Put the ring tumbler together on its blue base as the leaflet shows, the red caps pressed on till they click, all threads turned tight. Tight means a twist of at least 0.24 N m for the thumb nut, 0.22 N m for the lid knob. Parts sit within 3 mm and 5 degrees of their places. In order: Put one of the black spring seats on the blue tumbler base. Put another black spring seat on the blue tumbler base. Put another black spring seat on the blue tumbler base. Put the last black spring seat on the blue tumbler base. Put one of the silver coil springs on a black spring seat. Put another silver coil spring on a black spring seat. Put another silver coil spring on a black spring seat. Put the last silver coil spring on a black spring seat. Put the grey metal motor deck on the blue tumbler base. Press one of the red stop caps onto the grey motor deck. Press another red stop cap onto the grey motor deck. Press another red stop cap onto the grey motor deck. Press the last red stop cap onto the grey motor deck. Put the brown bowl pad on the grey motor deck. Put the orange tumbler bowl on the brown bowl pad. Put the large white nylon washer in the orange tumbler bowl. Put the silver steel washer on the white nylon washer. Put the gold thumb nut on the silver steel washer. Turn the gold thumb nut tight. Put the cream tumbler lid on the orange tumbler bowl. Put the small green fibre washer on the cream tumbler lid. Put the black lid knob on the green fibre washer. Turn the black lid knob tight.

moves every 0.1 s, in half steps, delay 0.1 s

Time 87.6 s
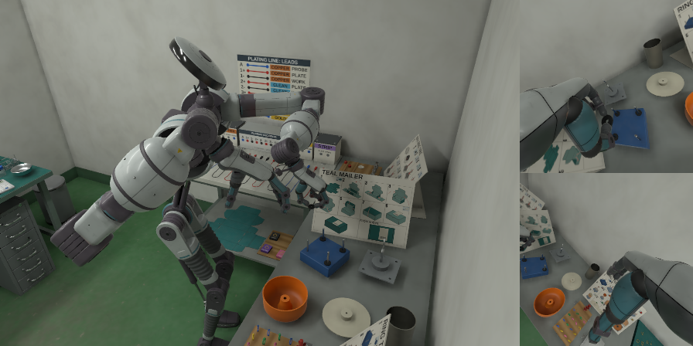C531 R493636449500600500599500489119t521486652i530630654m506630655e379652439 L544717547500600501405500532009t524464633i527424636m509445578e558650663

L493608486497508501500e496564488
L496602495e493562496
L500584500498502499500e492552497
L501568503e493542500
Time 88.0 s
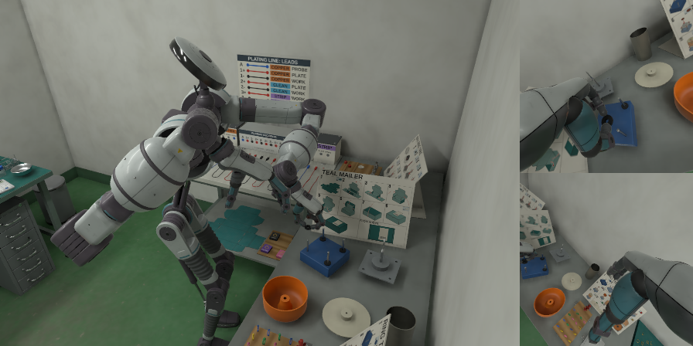C531 R493636449500600500599500489119t521486652i530630654m506630655e379651439 L543737544500600500407500536009t524464633i527424636m509445578e557662661

L499552502
L502526501
hold
Lt502490497
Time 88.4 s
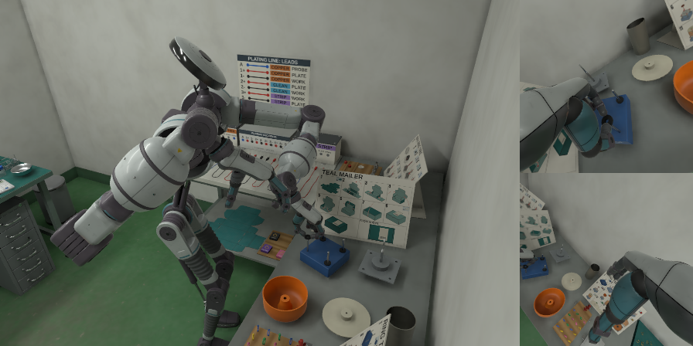C531 R493636449500600500599500489119t521486652i530630654m506630655e379652439 L543746544500600500407500537009t524464633i527424636m509445578e556667661

hold
hold
L501508503
L501514506502500501500
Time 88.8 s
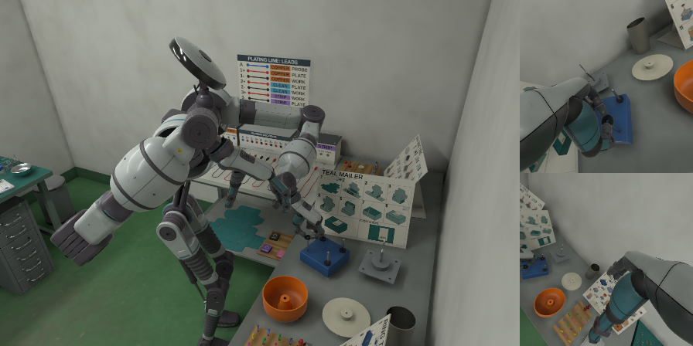C531 R493636449500600500599500489119t521486652i530630654m506630655e379652439 L543746544500600500407500536009t525463634i527424636m509445578e556667661

L501516506
L502512501
L500514500
L500514500
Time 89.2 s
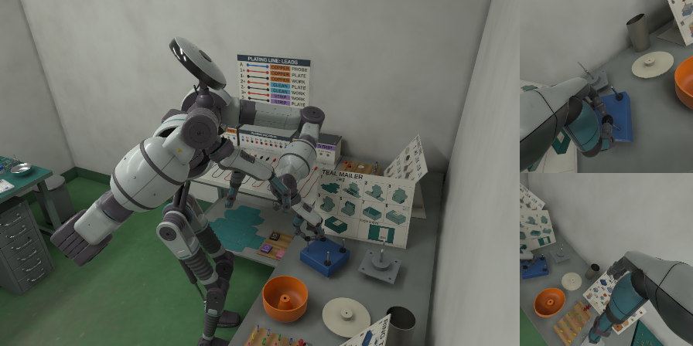C531 R493636450500600500599500489119t521486652i530630654m506630655e379652439 L543749545500600500407500536009t525463634i527424636m509445578e556669662

L500512500
L498510499
L498506499
hold
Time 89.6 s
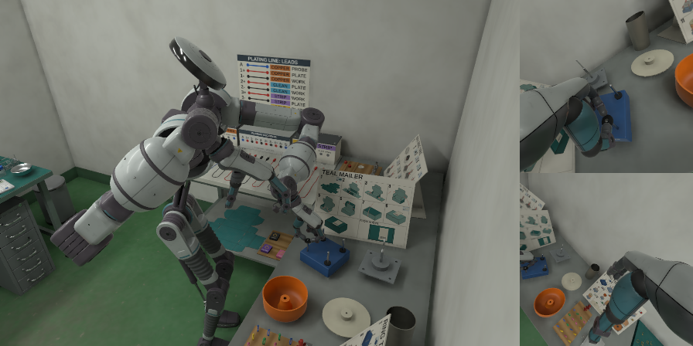C531 R493636449500600500599500489119t521486652i530630654m506630655e379652439 L543752545500600500407500536009t525463634i527424636m509445578e555670661

hold
L500512500e500500496
L500524500e499508494
L500534500e496518495
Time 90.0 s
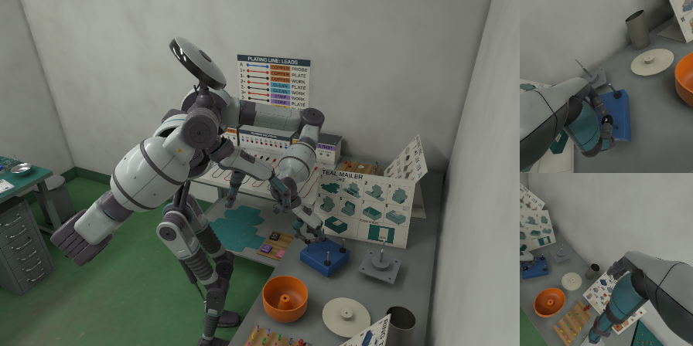C531 R493636449500600500599500489119t521486652i530630654m506630655e379652439 L543754545500600500407500536009t525463634i527424636m509445578e555671661

L500538500e495522497
L498538499e493522496
L498536499e495522497
L499532502e495518497
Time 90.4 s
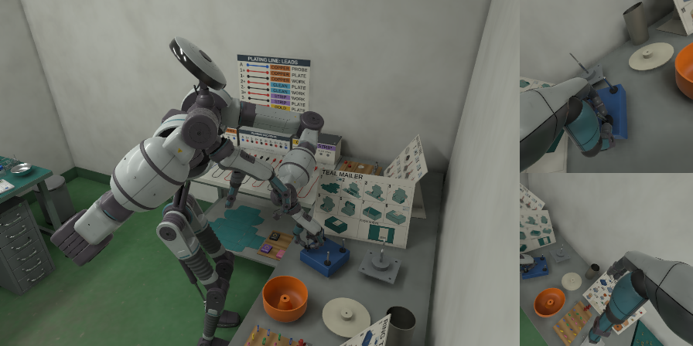C531 R493636449500600500599500489119t521486652i530630654m506630655e379651439 L543761545500600501407500536009t525463634i527424636m509445578e554675660

L499526502
L500512500
hold
hold
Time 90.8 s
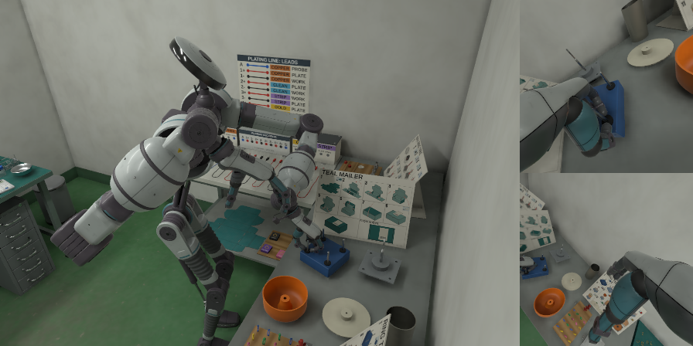C531 R493636449500600500599500489119t521486652i530630654m506630655e379652439 L543765545500600500407500537008t525463634i527424636m509445578e554677660

Lt500495498i500505498
L498500499t500501500i500501500
L498498499i500499500
L500494500
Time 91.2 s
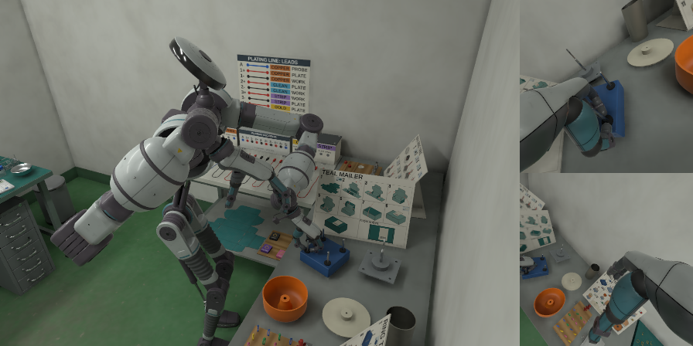C531 R493636449500600500599500489119t521486652i530630654m506630655e379652439 L543765545500600500407500536009t525463634i527423636m509445578e554677660

L500478500t500502500i500498500
L500460500t500503500i500497500m500501502
L500438500t500504499i499495499m500501507e509462501
L502420501t500501499m500501511e511448502
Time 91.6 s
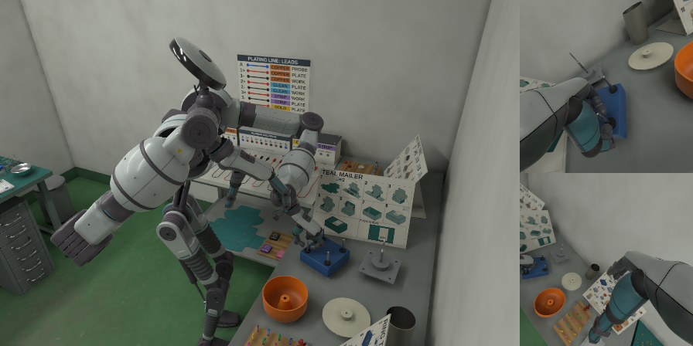C531 R493636449500600500599500489119t521486652i530630654m506630655e379652439 L543757545500600500407500536013t525466634i527420636m509446581e555673661

L502402501m500500510e512438503
L500392500t499499500m500500507e511434505
L499386502m500500504e510432506
L504382505e507428512
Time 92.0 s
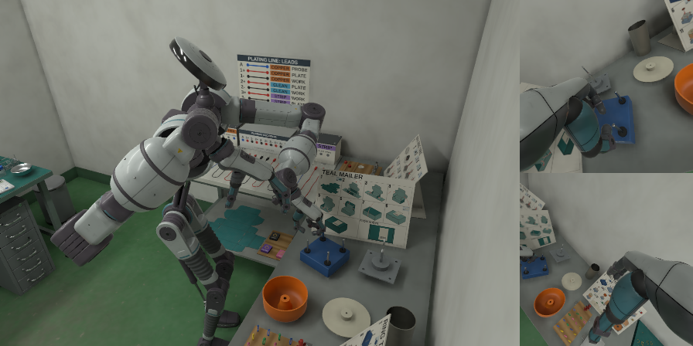C531 R493636449500600500599500489119t521486652i530630654m506630655e379652439 L543736545500600500407500536014t524466633i526418635m509446591e557660662

L510386514e503430521
L516390522503502499500e500430533
L527400539e496434554
L538410555e492440576
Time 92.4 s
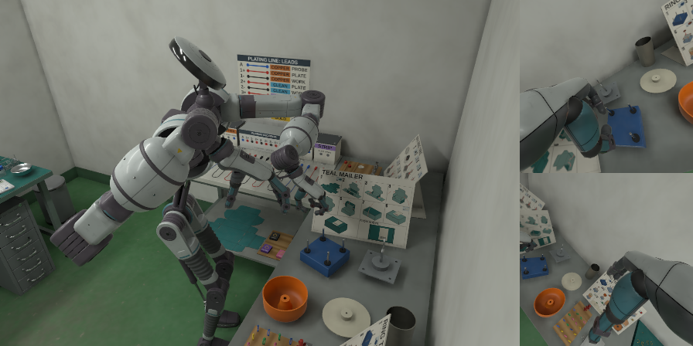C531 R493636449500600500599500489119t521486652i530630654m506630655e379651439 L546713550501600501407500537014t524466633i526418635m509446592e557646669

L550430575e483454596
L557450584500502500500e476468611
L562470592e469482615
L565486594e464494615
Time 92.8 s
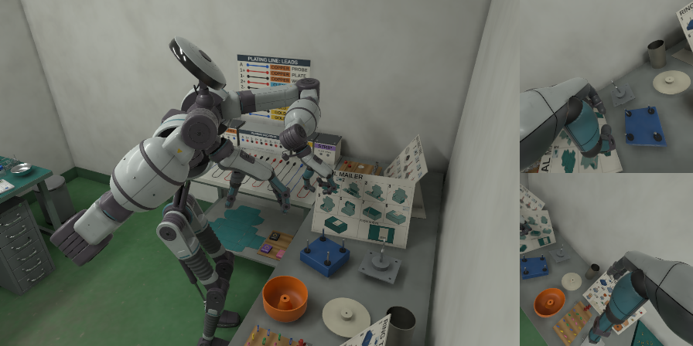C531 R493636449500600500599500489119t521486652i530630654m506630655e379652439 L557702566501600501408501538014t524466633i526418635m509446592e553639691

L567496595e458502611
L565504594e454506606
L564508596500502500500e450506601
L564510596e448508595
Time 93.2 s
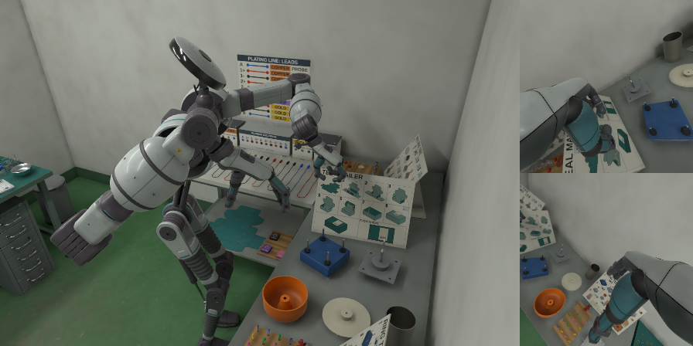C531 R493636449500600500599500489119t521486652i530630654m506630655e379651439 L570702586501600501408501539014t524466633i526418635m509446592e543639712

L566508597e448508585
L567506595e446506580
L565508594e446506572
L564508596500502500500e447506568
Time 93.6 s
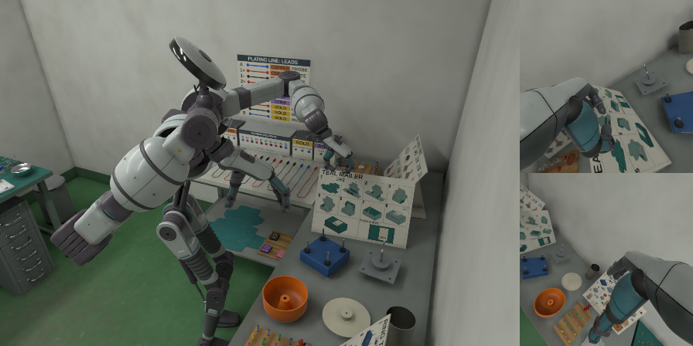C531 R493636450500600500599500489119t521486652i530630654m506630655e379652439 L584704605501600501408500539014t524466633i526418635m509446592e532641729

L564506596e449504560
L564508596e451506554
L567504595500500500500e454504546
L567506595e460504541
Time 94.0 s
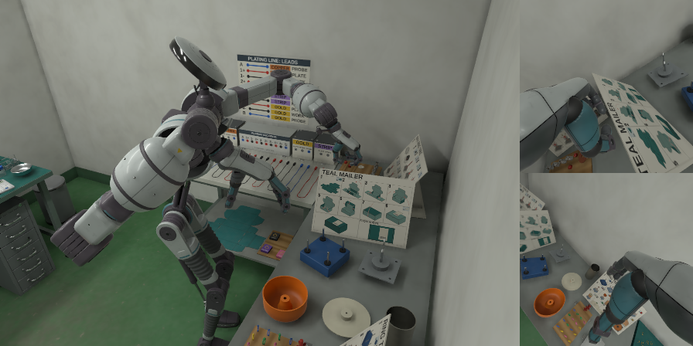C531 R493636449500600500599500489119t521486652i530630654m506630655e379651439 L597705625501600501408500540014t524466633i526418635m509446592e522642740

L565508594500502500500e463506536
L565508594e465506532
L567502595e469502525
L564510596500500500500e474504522
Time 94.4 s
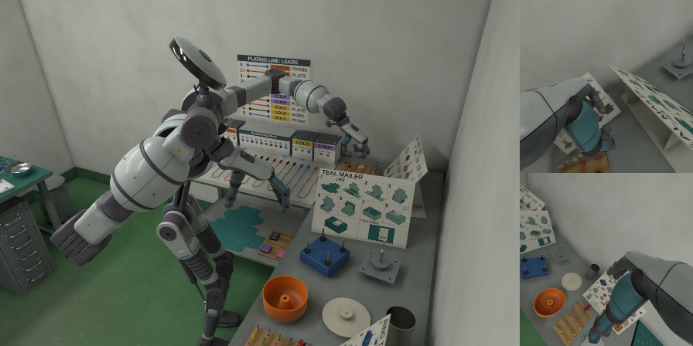C531 R493636449500600500599500489119t521486652i530630654m506630655e379652439 L609706642500600501409500541014t524466633i526418635m509446592e517642745

L564508596e479506518
L567506595e484504514
L567508595500502500500e490506508
L565508594e494506506
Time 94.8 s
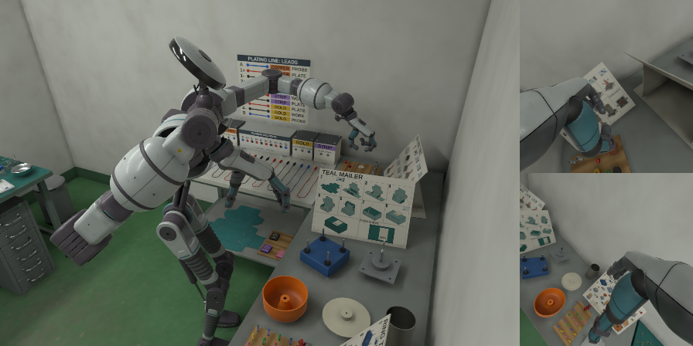C531 R493636449500600500599500489119t521486652i530630654m506630655e379652439 L624708665500600500409500542014t524466633i526418635m509446592e512644749

L565508594e499506502
L563518595e504512498
L564526593e507514493
L561540589501502498500e512520489
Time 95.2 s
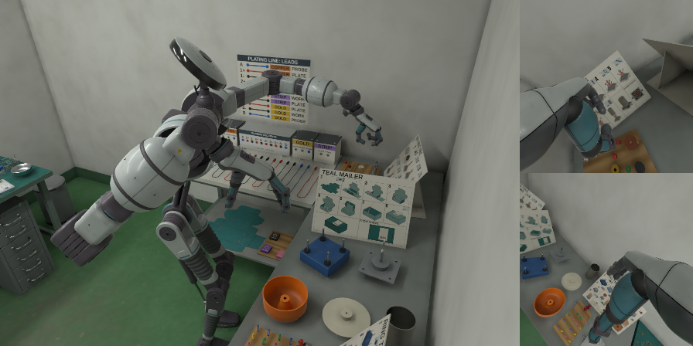C531 R493636449500600500599500489119t521486652i530630654m506630655e379652439 L637711684500600500409500542014t524466633i526418635m509446592e513646748

L556560579e517526485
L547578568e521534482
L538590553e520540480
L529602540501502498500e518544479
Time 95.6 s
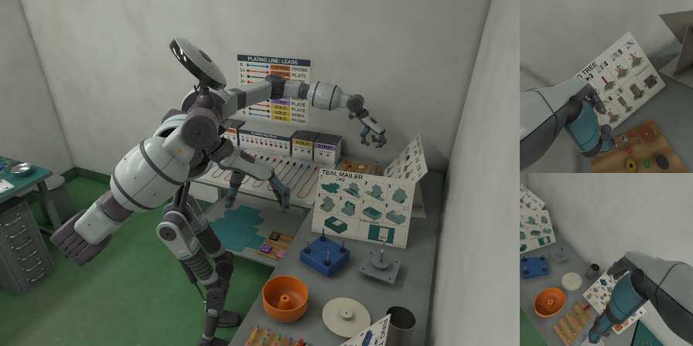C531 R493636449500600500599500489119t521486652i530630654m506630655e379652439 L646723698500600500410500543014t524466633i526418635m509446592e516650746

L518610524e518548479
L509612513e515548481
L505598503e509542482
L500584500e508536484
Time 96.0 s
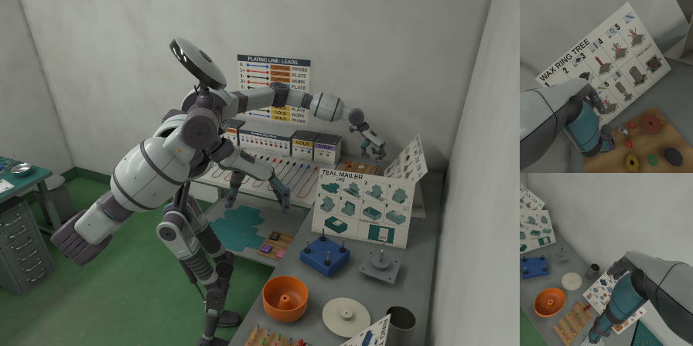C531 R493636449500600500599500489119t521486652i530630654m506630655e379652439 L650747702500600500410500544014t524466633i526418635m509446592e521662740

L498568499e506532487
L498550499e504524491
L500526500e502512494
hold
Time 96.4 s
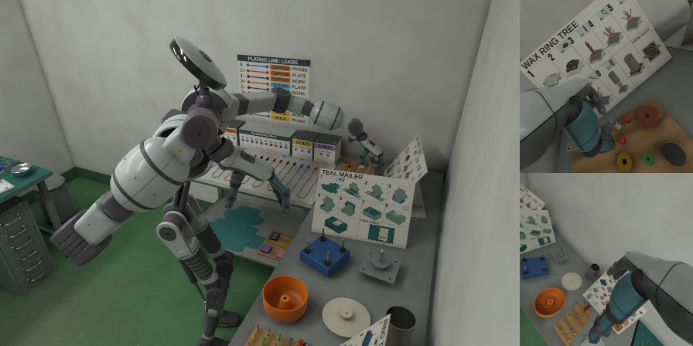C531 R493636449500600500599500489119t521486652i530630654m506630655e379652439 L649758702500600501410500544014t524466633i526418635m509446592e522667738

L500502500
hold
hold
hold
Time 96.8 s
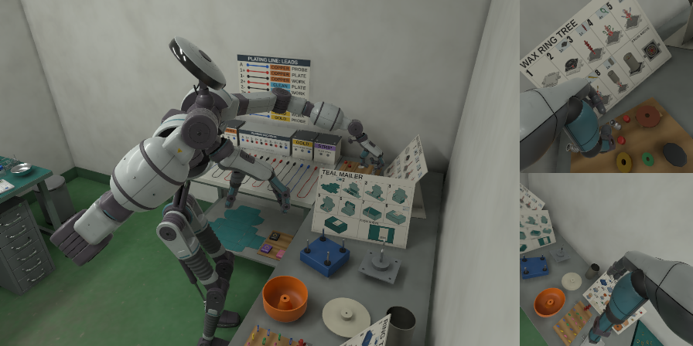C531 R493636449500600500599500489119t521486652i530630654m506630655e379651439 L649758702501600501410500544014t524466633i526418635m509446592e522667738

hold
L507506497498500499500
L513514491
L513524491
L510528495
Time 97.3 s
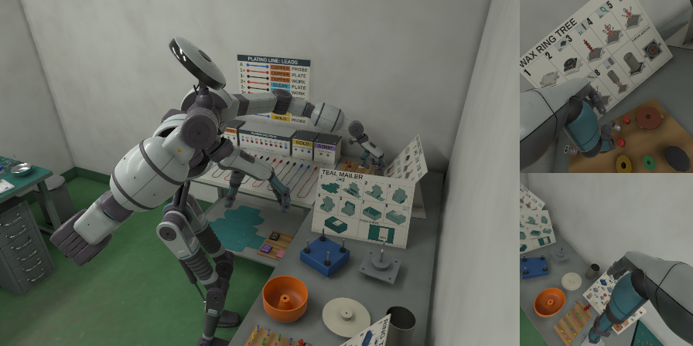C531 R493636449500600500599500489119t521486652i530630654m506630655e379651439 L651761701501600500410501544014t524466633i526418635m509446592e524669735

L506532499500500500500
L501536498
L499536502
L500532500
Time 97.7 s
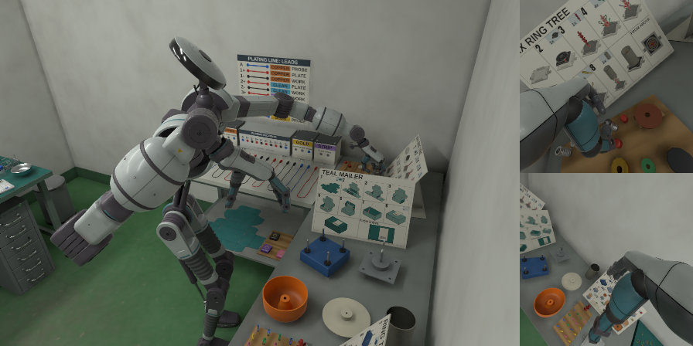C531 R493636449500600500599500489119t521486652i530630654m506630655e379651439 L652768701501600500410501544014t524466633i526418635m509446592e525673733

L500526500
L501516498
hold
hold
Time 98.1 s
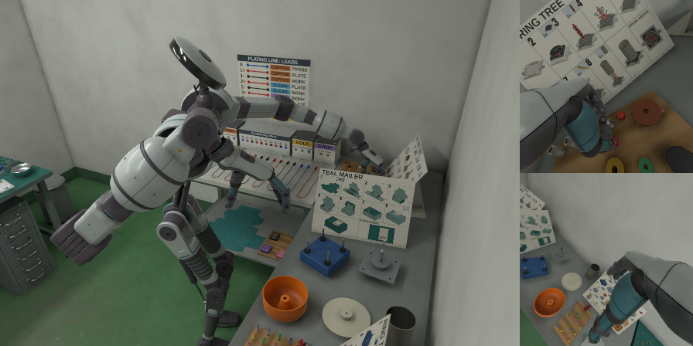C531 R493636449500600500599500489119t521486652i530630654m506630655e379651439 L652771701501600500410501544014t524466633i526418635m509446592e525676731

hold
Lt500498500i500502500
Lt500495500i500505500
hold
Li500505500
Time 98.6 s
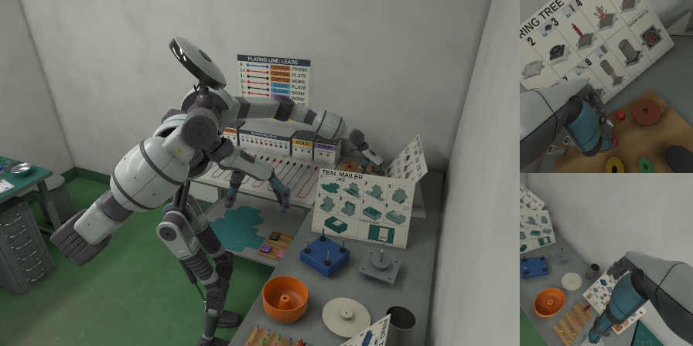C531 R493636449500600500599500489119t521486652i530630654m506630655e379651439 L652771701501600500410501544008t524462633i526422635m509446592e525676731

Li500505500
Lt500499500i500505500
Lt500502500i500505500
Lt500500499i500501499
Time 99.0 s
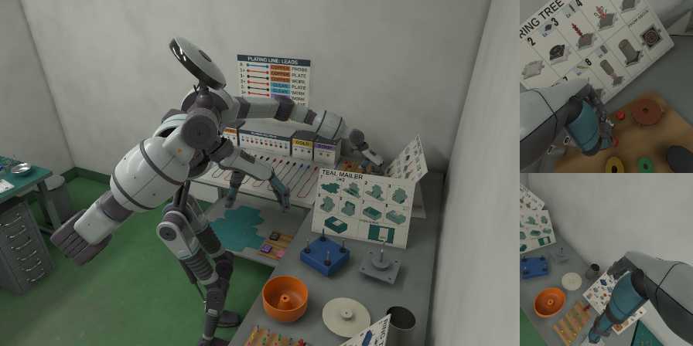C531 R493636449500600500599500489119t521486652i530630654m506630655e379651439 L652771701501600500410501544005t524462634i527426636m509446592e525676731

Lt501497498i501502498m500500497
Lt501494497i501502497m500501496
L500498500i501503498
L500482500t501494499i501505499m500500496e501484506
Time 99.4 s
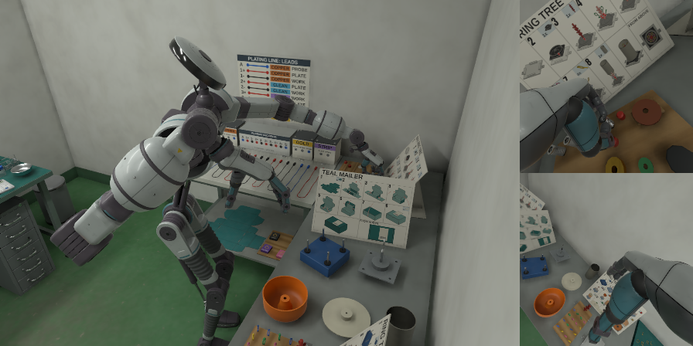C531 R493636449500600500599500489119t521486652i530630654m506630655e379651439 L652771701501600500410501544004t524461632i527426634m509447589e525676731

L500464500i500505499m500500496e499474513
L500438500m500500496e494464520
L498426499m500500496e491460521
L502402501t500495498m500500496e489450524
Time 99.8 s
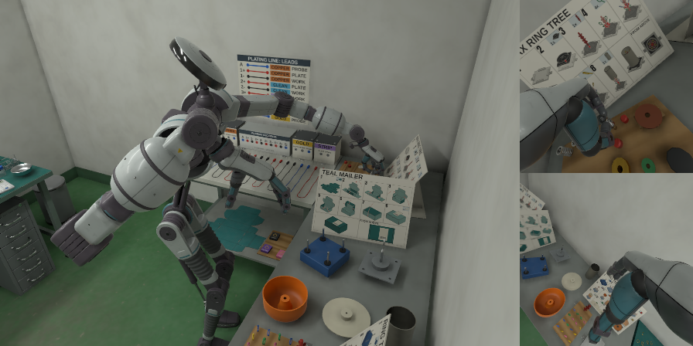C531 R493636449500600500599500489119t521486652i530630654m506630655e379652439 L652761701501600500410501544003t524460633i527427635m509447584e524669735

L500394500e489448524
L498390499m500499497e489448524
L499386497499496502500e488448523
L495386492500492500500e486446522
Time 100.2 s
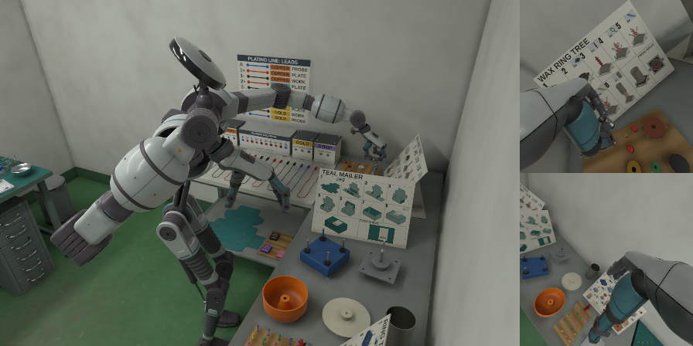C531 R493636449500600500599500489119t521486652i530630654m506630655e379652439 L652739701501600500410501543004t524460633i527427635m509446580e522658740

L492386483500490500500t501495498m500499498e484446521
L484388469500488500500e484448518
L477400454500488500500e485454516
L472410437500488500500e487458513
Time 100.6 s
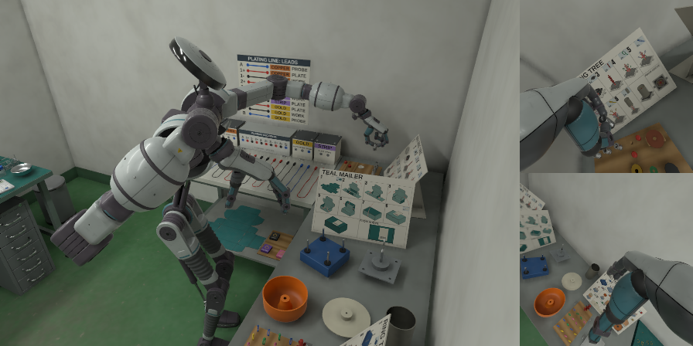C531 R493636450500600500599500489119t521486652i530630654m506630655e379651439 L649716695502600500407502536004t524460633i527427635m509445578e518648744

L464428422500488500500e493464507
L459446409500488500500e496472502
L456458403500488500500e502476497
L452476400500490500500e507482493
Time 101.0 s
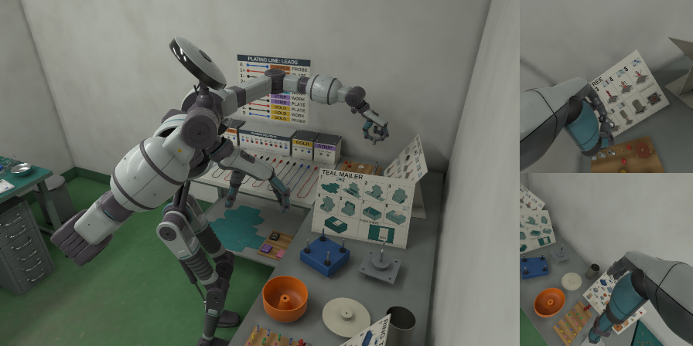C531 R493636449500600500599500489119t521486652i530630654m506630655e379651439 L641704678503600500404503528004t524460633i527427635m509445578e517641745

L450486397500490500500e512488489
L451488395498488499500e518490483
L451490395498488499500e525490476
L451492395500488500500e531490470
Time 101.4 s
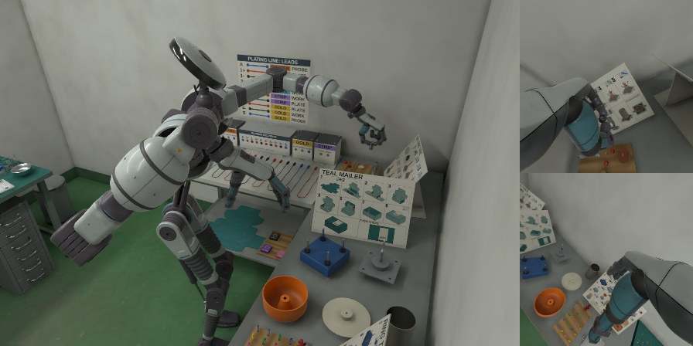C531 R493636449500600500599500489119t521486652i530630654m506630655e379651439 L631701656504600500402504519004t524460633i527427635m509445578e520639742

L451492395500488500500e535490463
L451494395500488500500e539492458
L453490396501488498500e542490453
L451494395500490500500e546490447
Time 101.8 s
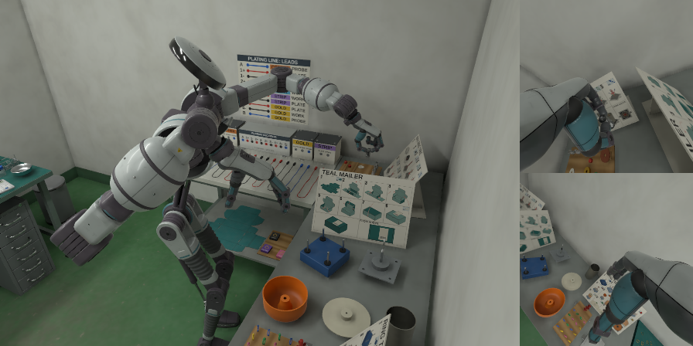C531 R493636449500600500599500489119t521486652i530630654m506630655e379651439 L621700635504600500401504511004t524460633i527427635m509445578e528637734

L451494395500490500500e547490442
L451490395500488500500e549488434
L451492395501488498500e551490428
L451494395501488498500e551490421
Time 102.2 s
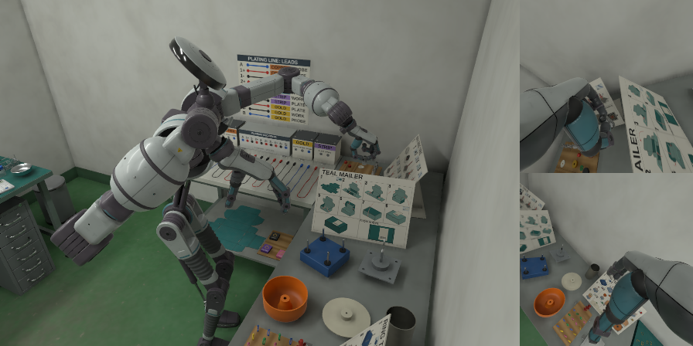C531 R493636450500600500599500489119t521486652i530630654m506630655e379652439 L611698613505600500400505503004t524460633i527427635m509445578e537635722

L451490395500488500500e550488415
L451490395500488500500e547488409
L451496395500488500500e546492403
L451492395501488498500e543488397
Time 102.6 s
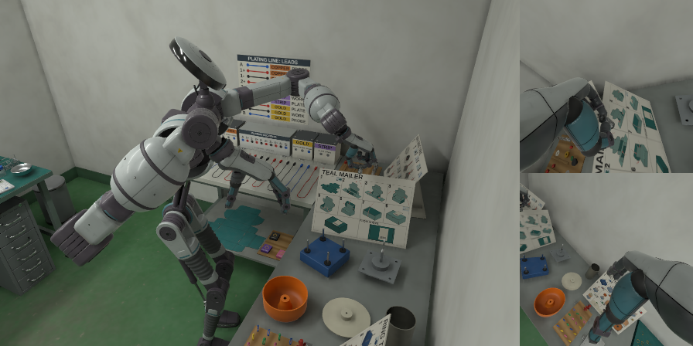C531 R493636449500600500599500489119t521486652i530630654m506630655e379651439 L601696592506600500400506494004t524460633i527427635m509445578e547633704

L450496397503488499500e540492393
L451494395501490498500e535494390
L451498395500490500500e530496386
L452512398500488500500e525504383
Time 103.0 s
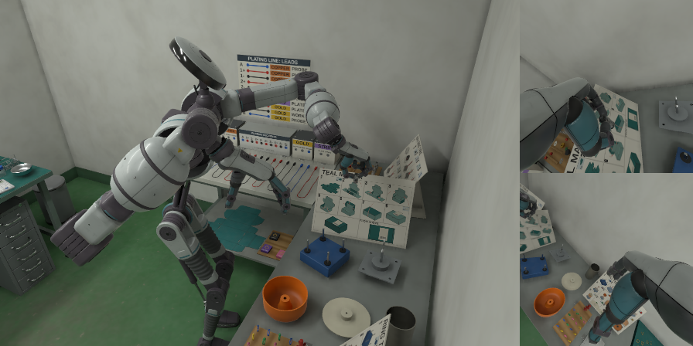C531 R493636449500600500599500489119t521486652i530630654m506630655e379652439 L591696570506600501401506486004t524460633i527427635m509445578e554632681

L453526399501488498500e521514383
L457548408501488498500e515528388
L462568419501488498500e510542399
L471588438498488499500e505554418
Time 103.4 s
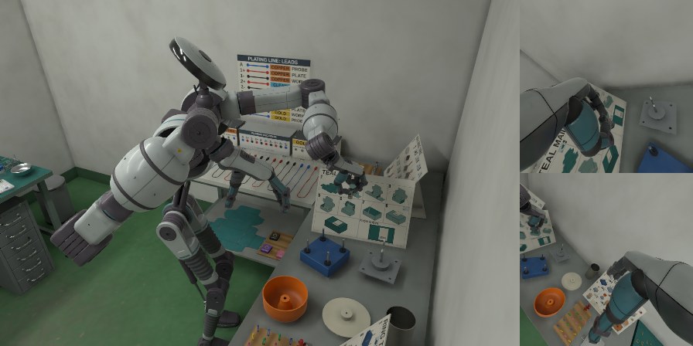C531 R493636449500600500599500489119t521486652i530630654m506630655e379651439 L582705551507600502403507477004t524460633i527427635m509445578e558637659

L479600455498488499500e503560433
L487606475501490498500e500564452
L494602487501490498500e497562465
L497592493e496554481
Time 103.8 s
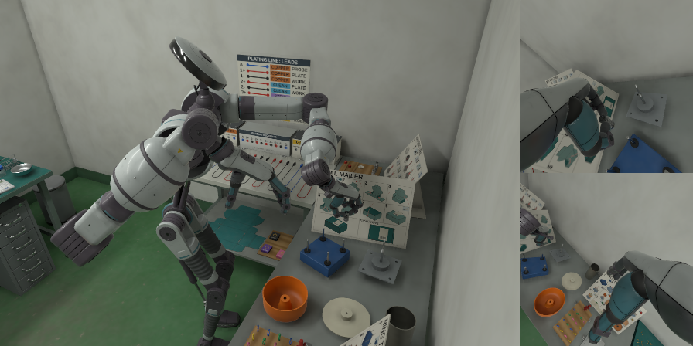C531 R493636449500600500599500489119t521486652i530630654m506630655e379652439 L579725545507600503405508469004t524460633i527427635m509445578e558650647

L497582498498498499500e496546488
L500566500e498536496
L500546500e497526498
L500526500e498516499
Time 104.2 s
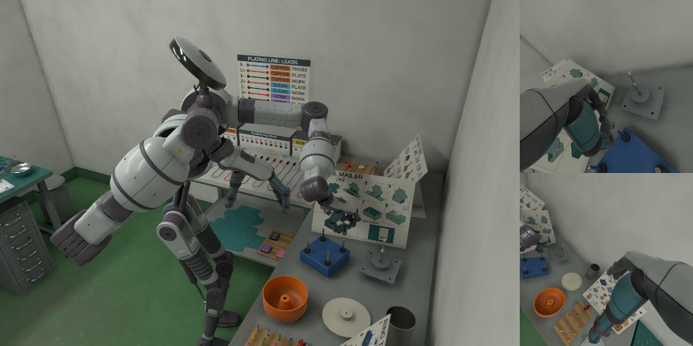C531 R493636449500600500599500489119t521486652i530630654m506630655e379652439 L579739544508600503405508468004t524460633i527427635m509445578e557658645

L500508500
hold
hold
hold
hold
